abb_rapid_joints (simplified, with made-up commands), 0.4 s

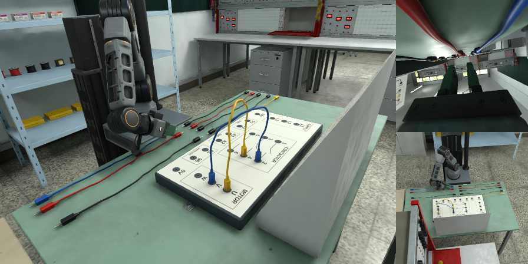R joints 43 20 128 40 84 23, 318 -78 48, 0 86 -50, -100 1 0, 22. Torso joints 341. Base. Camera 906 -589 431, -59 66 -46, 76 64 -5
MoveAbsJ [43.2,19.9,127.6,39.6,83.8,23.3], v10, fine, tool0;
g_MoveTo 21.9;
Set_torso [341.2];
Set_base [0.0,0.0,0.0];

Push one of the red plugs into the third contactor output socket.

MoveAbsJ [39.4,20.7,131.9,43.2,78.8,21.4], v100, fine, tool0;
